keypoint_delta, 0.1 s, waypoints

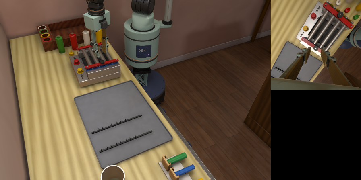R -203 768 1163, 0 100 0, 63 0 77, 50. Base. Camera 980, 0 68 73, 100 0 0

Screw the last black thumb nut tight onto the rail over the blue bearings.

R500484499483501479518500523 B500500500
